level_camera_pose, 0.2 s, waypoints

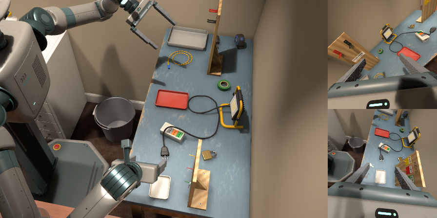R -38 912 478, 24 75 61, 97 -14 -21, 95. L 15 865 1076, 76 57 -32, -57 36 -73, 128. Camera 1131, 1 79 61, 100 -1 0
R490728370524575561597486479095 L504716519576557468443536427128

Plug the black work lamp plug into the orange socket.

R495735385516592535599487489079 L504716519576557468442536427128
